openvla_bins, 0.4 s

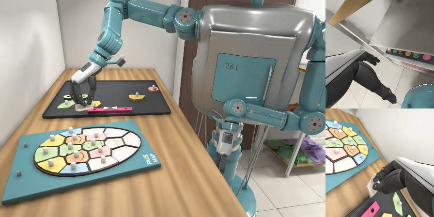R -269 -24 745, -5 91 42, -81 21 -56, 3, tips 15 37 125, 24 55 126, 6 57 125. L 220 213 829, -1 84 54, 31 -51 80, 96, tips 15 12 123, 21 -106 124, 4 -106 125. Base. Camera 1181, 6 -91 -42

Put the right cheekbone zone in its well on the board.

161 159 79 126 141 135 0 128 128 128 128 128 128 128 128 128 128 128 128 128 128 128 255 128 128 128 128 128 128 128 128 128 128 128 128
